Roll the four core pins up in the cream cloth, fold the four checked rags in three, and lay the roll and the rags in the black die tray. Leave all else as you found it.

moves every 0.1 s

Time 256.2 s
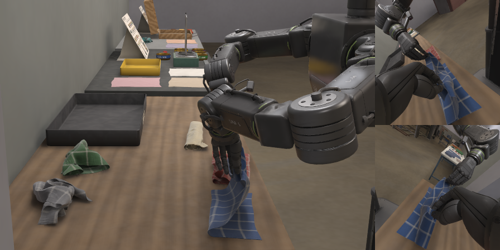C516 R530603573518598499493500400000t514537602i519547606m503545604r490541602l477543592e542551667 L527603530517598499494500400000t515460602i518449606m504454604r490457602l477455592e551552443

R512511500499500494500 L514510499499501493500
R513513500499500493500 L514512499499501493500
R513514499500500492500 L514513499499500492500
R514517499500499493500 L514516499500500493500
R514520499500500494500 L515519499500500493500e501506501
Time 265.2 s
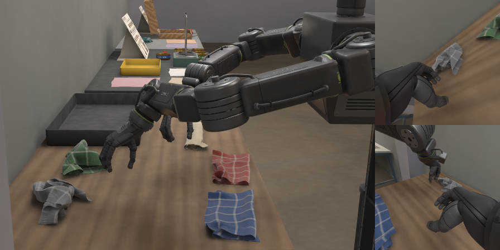C516 R495604597518587454407500463039t512514605i518565606m503565606r490565602l477567592e551552686 L457613561500600501598500522039t513487604i518435605m503435605r490435602l477432592e513557501

B524477500
B512489500
hold
hold
hold
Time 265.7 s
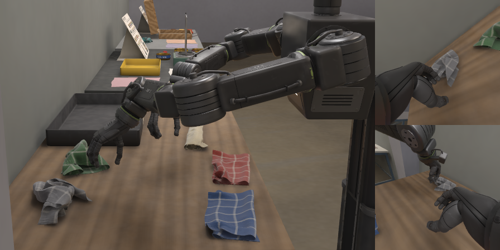C516 R486604605519587454407500463039t512514605i518565606m503565606r490565602l477567592e545552692 L448613569500600501598500521039t513487604i518435605m503435605r490435602l477432592e506557506

hold
hold
hold
hold
hold
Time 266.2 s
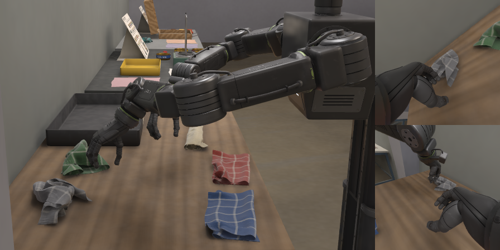C516 R485605605519586454407500463039t512514605i518565606m503565606r490565602l477568592e545552692 L448613569500600500598500522039t513487604i518435605m503435605r490435602l477432592e506557507

hold
B496504500
B491508500
hold
hold
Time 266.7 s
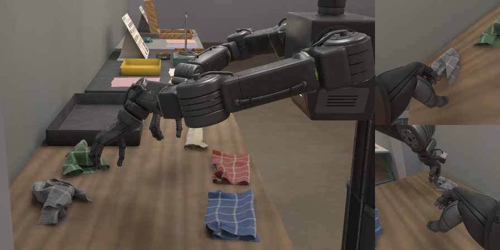C516 R488605603519587454407500463039t512514605i518565606m503565606r490565602l477567592e547552690 L450613567500600500598500521039t513487604i518435605m503435605r490435602l477432592e509557505

hold
hold
hold
hold
hold
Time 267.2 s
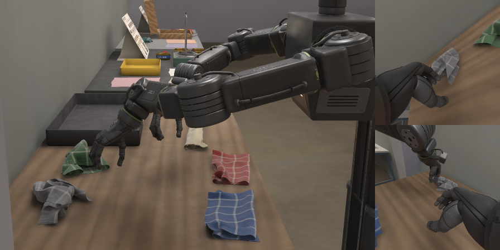C516 R487605604519586453407500463039t512514605i518565606m503565606r490565602l477568592e547552690 L450614568500600500598500521039t513487604i518435605m503435605r490435602l477432592e509557505

hold
hold
hold
hold
hold
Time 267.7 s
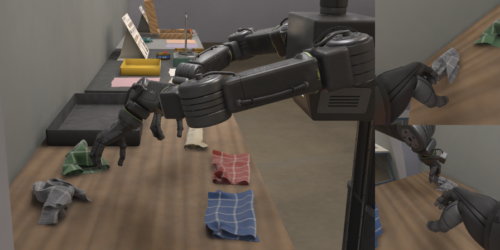C516 R487605603519587454407500463039t512514605i518565606m503565606r490565602l477568592e547552690 L450613567500600500598500521039t513487604i518435605m503435605r490435602l477432592e509557505

hold
hold
hold
hold
B498502500
B496504500
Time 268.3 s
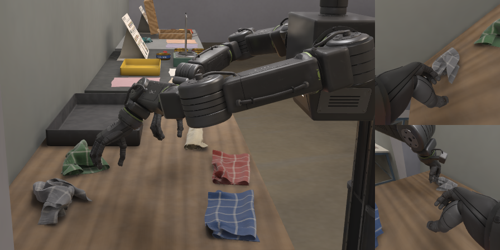C516 R488605603519587454407500463039t512514605i518565606m503565606r490565602l477567592e547552690 L450613567500600500598500521039t513487604i518435605m503435605r490435602l477432592e509557505

B496504500
B497502500
L499500499500499501500l500501500 B501499500
L495501501499497501500e498497508
L491502501499494502500t500497500i500501500m500501500r500501500e497496512
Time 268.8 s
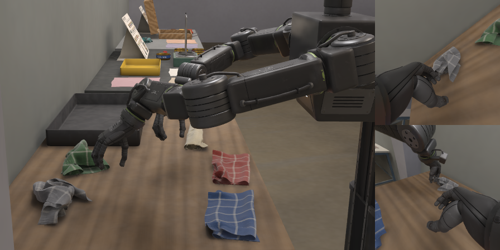C516 R489605602519587454407500463039t512514605i518565606m503565606r490565602l477568592e548552689 L451613566500600500597500523039t513487604i518435605m503435605r490435602l477433592e509557505

L490503500498492503500t500491499i500504500m500503499l500501500e497494515
L491504497498491505500t500498500i500501500m500501500r500502500l500502500e497494517
L489506497498490506500t500493499i500504500m500503500e497494521
L487510498498489506500t500502500i500501500r500502500l500501500e498496524
L485514499498488506500t500496500i500502500m500501500l500501500e500504527
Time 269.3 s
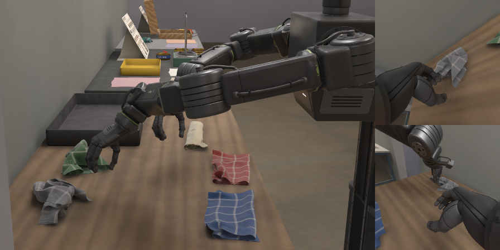C516 R489605602519587454407500463039t512514605i518565606m503565606r490565602l477567592e548552689 L445616566494600497593507535029t513480604i518439605m503438605r490437602l477435592e508555512

L485516499498488506500t500502500m500501500r500502500
L485518498498488506500t500495500i500503500m500502500l500502500
L487519498498488506500t500501500i500501500r500502500l500501500e508521532
L487519497498489505500t500495500i500502500l500502500e511524534
L489522497498492504500t500503500i500499500e513524532
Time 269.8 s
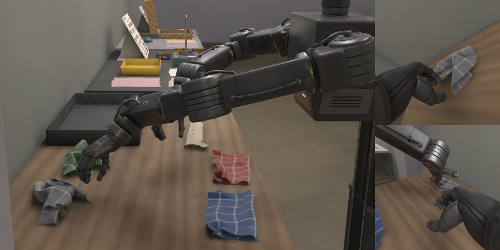C516 R489605602519587454407500463039t512514605i518565606m503565606r490565602l477567592e548552689 L438624566487599493585515551026t513479604i518441605m503440605r490439602l476437592e510561524

L490525496
L492527496i500499500
L493526496500499501500
L496520496
hold
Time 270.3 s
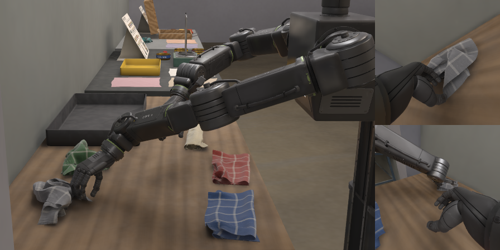C516 R489605602519587454407500463039t512514605i518565606m503565606r490565602l477567592e548552689 L434634565486599491582517554029t513481604i518440605m503440605r490440602l476438592e516568536

L501504498
hold
hold
hold
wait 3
L503498499
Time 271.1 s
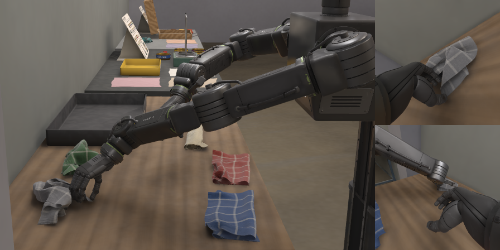C516 R489605602519587454407500463039t512514605i518565606m503565606r490565602l477567592e548552689 L434636565485598491582517554029t513481604i518440605m503440605r490440602l476438592e516568538

hold
L502498498
hold
hold
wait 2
L501500500
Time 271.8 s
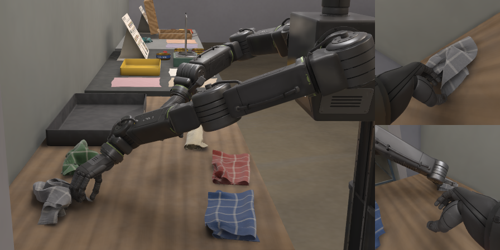C516 R489605602519587454407500463039t512514605i518565606m503565606r490565602l477567592e548552689 L434635565485598491582517554029t513481604i518440605m503440605r490440602l476438592e516568537

L500502501
L500503501
L501502501t500498500i500502500m500502500r500502500l500502500
Lt501496500m500501500r500506500l500506500
L503501499t502489498i500505499m500503499
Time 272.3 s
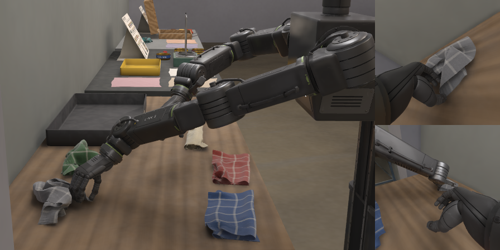C516 R489605602519587454407500463039t512514605i518565606m503565606r490565602l477568592e548552689 L433636566485599491582517554026t512480604i518441605m503441605r490442602l476440592e519568544

Lt503481495i500509498m500505498r500505500l501505500
L502500497499500500500t502482494i499510497m500506498
L503499498t501487496m500505499r500503500l500503500
Li500505499m500504500r500503500l500503500
L504499499m500503500r500503500l500503500
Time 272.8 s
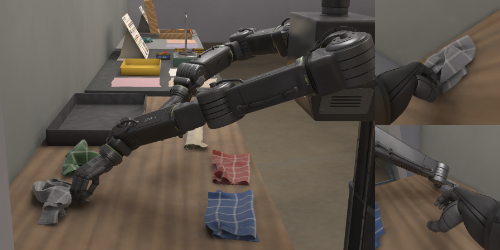C516 R489605602519587454407500463039t512514605i518565606m503565606r490565602l477567592e548552689 L433637565486598490582518554000t514462600i517450603m503448603r490448602l477446592e519569545

L503500499t500497500m500503500r500503500l500503500
L502501498t500501501i500503500m500501500r500503500l500503500
Lt499504502i500501500m500500501r500503500l500503500
Lt499505502i500501500r500503500l500503500
Lt499506502
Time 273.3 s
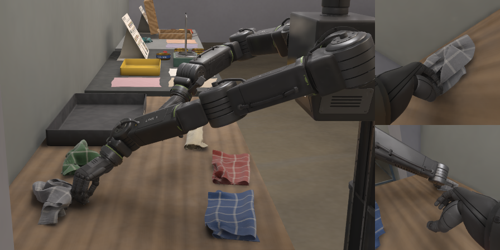C516 R489605602519587454407500463039t512514605i518565606m503565606r490565602l477567592e548552689 L433637565485598490583518554000t514463601i518451604m503450604r490452602l477451592e521569547

Lt499506503i500499501
Lt499507502
L503500498
Lt499506502
Lt499506502i500499500m500499500r500499500l500499500
Lt499508503m500498501r500496500l500496500
Lt499509503i500498501r500494500l500494500e502501504
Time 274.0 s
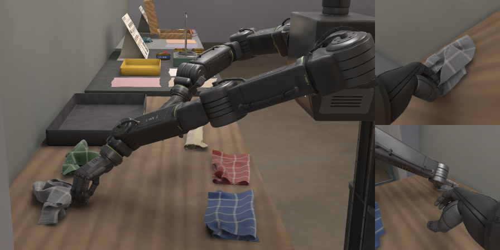C516 R489605602519587454407500463039t512514605i518565606m503565606r490565602l477567592e548552689 L433637565485598490582518554004t513465602i518449605m503449605r490452602l477451592e521569548

Lm500498501
L503501499t499511503i500499500r500497500
Lt499512503
Lt499513503
Lt499515503
Lt500506502i500502500m500502500r500504500l500504500e499500496
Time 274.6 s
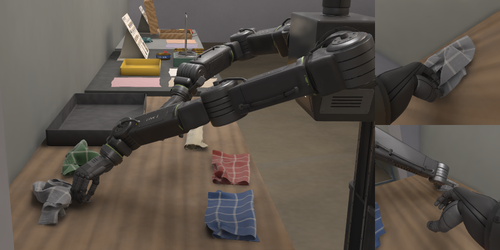C516 R489605602519587454407500463039t512514605i518565606m503565606r490565602l477567592e548552689 L433637565485598490582518554008t513468603i518448605m503447605r490447602l477446592e521569549

L504501499t501498500i500503499m500503499r500505500l500505500e495502488
Lt501489497i499507498m500504498r500505500e494502484
L504500498t502484494i499509497m500505498l500503500e494501485
Lr500502500e497500490
L503498498i500508497m500504499r500502500l500502500
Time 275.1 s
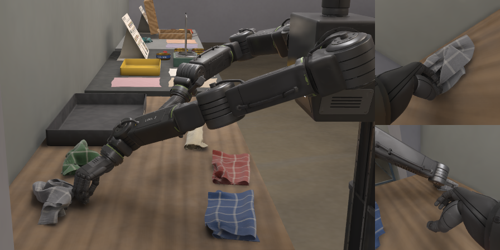C516 R488605602519587454407500463039t512514605i518565606m503565606r490565602l477568592e548552689 L433637566485598490582518554000t513462602i517451604m503452604r490453602l477451592e519569544

Lt502489495
Lt502489495i500509497r500502500l500502500
hold
Lt502490495i499510497m500502500
Lr500501500
Lt502490496l500501500
Lr500501500
Lt503489495i500510496m501502499
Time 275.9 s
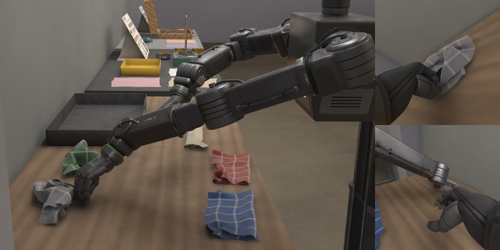C516 R489605602519587454407500463039t512514605i518565606m503565606r490565602l477568592e548552689 L434637566486598490582518554000t512459601i517451605m503455604r490456602l476454592e519569543

Li500511496r500501500l500501500
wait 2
L503490498501502500500
L504481498501504500500
L504472496501505500500
L505467494500507501500
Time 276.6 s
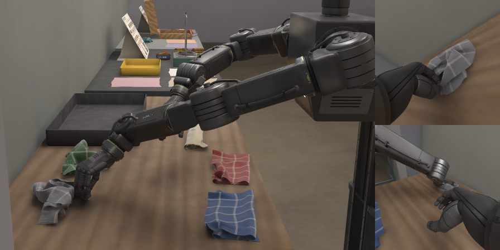C516 R488605602519587454407500463039t512514605i518565606m503565606r490565602l477568592e548552689 L434633566485598491584517551000t513459601i519452605m504455604r490457602l476455592e514567533

L506462494500509502500
L508459493499512502500
L510456492499513502500
L510454490499514503500
L511453489499515503500
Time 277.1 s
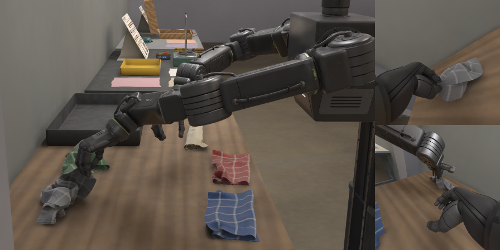C516 R489605602519587454407500463039t512514605i518565606m503565606r490565602l477567592e548552689 L437616563481598493591521537000t513459601i519452605m504455604r490457602l476455592e509559514

L512452488499517503500e498473456
L513453488499518503500e501471456
L514455488500518504500e503473459
L514457489500518504500e506477461
L514459489500518504500e509479461
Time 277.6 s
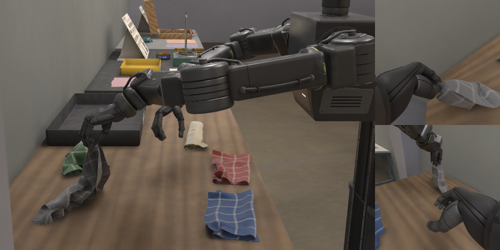C516 R489605602519587454407500463039t512514605i518565606m503565606r490565602l477567592e548552689 L441597559474597497596526513000t512459601i519452605m504455604r490457602l476455592e509548495

L515460488500519504500e511478461
L515461488501520504500
L516462488501520505500
L516462489501520505500
L517462489501519505500
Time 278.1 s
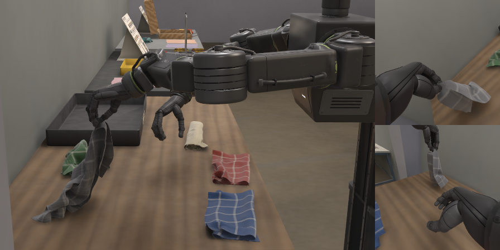C516 R489605602519587454407500463039t512514605i518565606m503565606r490565602l477567592e548552689 L446583555469595505594532489000t512459601i519452605m504455604r490457602l476455592e515540479

L516462489500519504500m500503499
L516463490501519504500e519480472
L516462490501519504500
L516463490502519504500
L516463490503518504500
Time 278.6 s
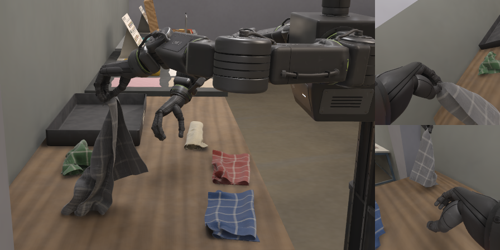C516 R489605602519587454407500463039t512514605i518565606m503565606r490565602l477568592e548552689 L453565551465592516584538462000t512459601i519453605m504455604r490457602l476455592e523532467

L515463490503518504500
L515464491503517504500
L515465491503517503500
L514467492503516503500
L513469493503515503500e515487489
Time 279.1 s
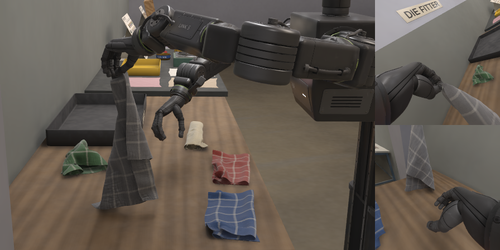C516 R489605602519587454407500463039t512514605i518565606m503565606r490565602l477568592e548552689 L459551548466590528570544444000t512459601i519453605m504455604r490457602l476455592e532526459

L513470493503514503500e513490491
L512472494503513503500e511491493
L512474495502512503500e508498494
L511477496502511503500e506500495
L510480496502510502500
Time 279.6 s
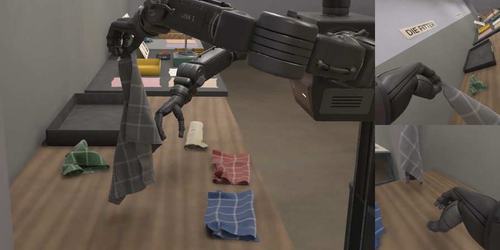C516 R489605602519587454407500463039t512514605i518565606m503565606r490565602l477567592e548552689 L464539546468587538556549434000t512459601i519453605m504455604r490457602l476455592e536523456

L507486497501507501500
hold
hold
hold
hold
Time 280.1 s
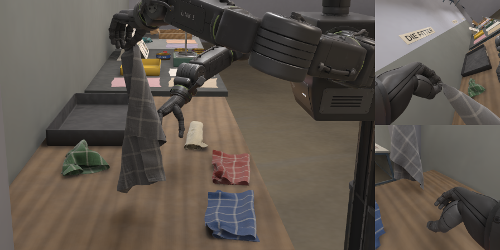C516 R489605602519587454407500463039t512514605i518565606m503565606r490565602l477567592e548552689 L465536545470587540552550431000t512459601i519453605m504455604r490457602l476455592e537524455

hold
hold
L501500500
hold
L500500501
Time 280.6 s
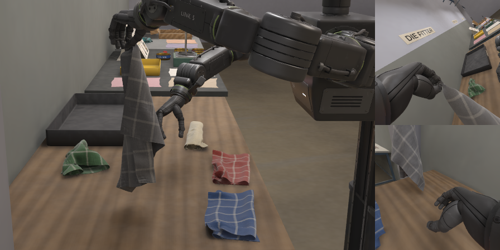C516 R489605602519587454407500463039t512514605i518565606m503565606r490565602l477567592e548552689 L465536545470587540552550431000t512459601i519453605m504455604r490457602l476455592e537524455

hold
L501500500
hold
hold
hold
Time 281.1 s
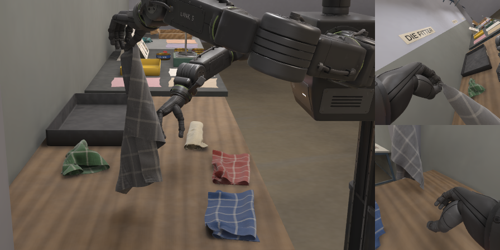C516 R489605602519587454407500463039t512514605i518565606m503565606r490565602l477567592e548552689 L465536545470587540552550431000t512459601i519453605m504455604r490457602l476455592e537524455

hold
hold
hold
hold
hold
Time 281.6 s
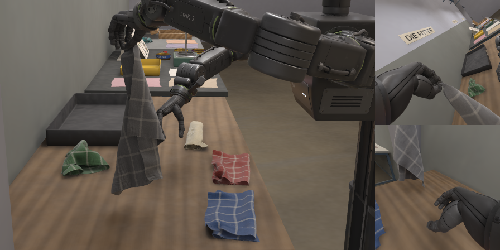C516 R489605602519587454407500463039t512514605i518565606m503565606r490565602l477567592e548552689 L465536545470587540552550431000t512459601i519453605m504455604r490457602l476455592e537524455

hold
hold
hold
hold
hold
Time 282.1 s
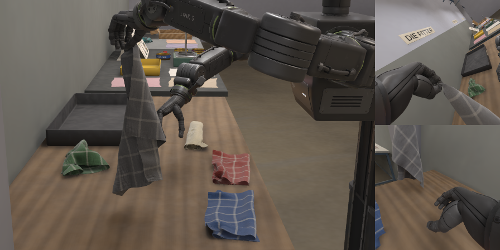C516 R489605602519587454407500463039t512514605i518565606m503565606r490565602l477567592e548552689 L465536545470587540552550431000t512459601i519453605m504455604r490457602l476455592e537524455

hold
hold
hold
hold
hold
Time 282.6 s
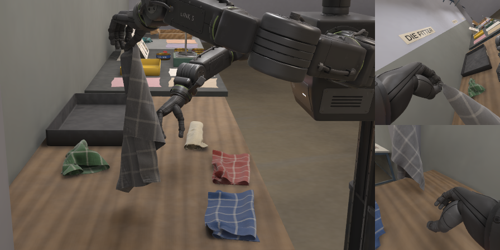C516 R489605602519587454407500463039t512514605i518565606m503565606r490565602l477567592e548552689 L465536545470587540552550431000t512459601i519453605m504455604r490457602l476455592e537524455

hold
hold
hold
hold
hold
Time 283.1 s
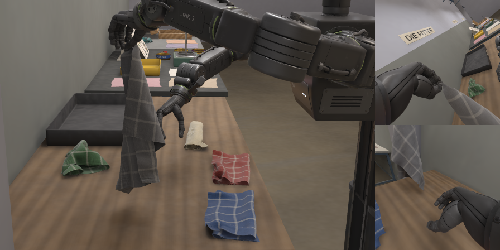C516 R489605602519587454407500463039t512514605i518565606m503565606r490565602l477567592e548552689 L465536545470587540552550431000t512459601i519453605m504455604r490457602l476455592e537524455

hold
hold
hold
hold
hold
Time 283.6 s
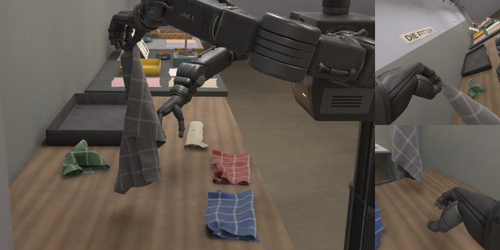C516 R489605602519587454407500463039t512514605i518565606m503565606r490565602l477567592e548552689 L465536545470587540552550431000t512459601i519453605m504455604r490457602l476455592e537524455

hold
hold
hold
hold
hold
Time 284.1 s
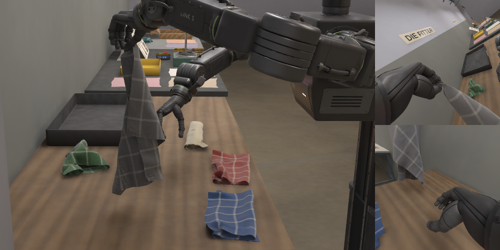C516 R489605602519587454407500463039t512514605i518565606m503565606r490565602l477568592e548552689 L465536545470587540552550431000t512459601i519453605m504455604r490457602l476455592e537524455

hold
hold
hold
hold
hold
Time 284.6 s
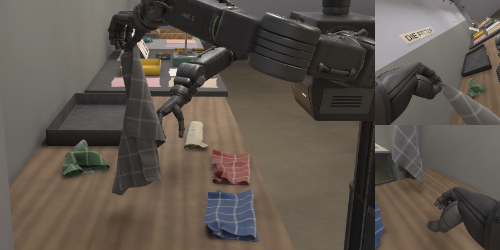C516 R489605602519587454407500463039t512514605i518565606m503565606r490565602l477567592e548552689 L465536545470587540552550431000t512459601i519453605m504455604r490457602l476455592e537524455

hold
hold
hold
hold
hold
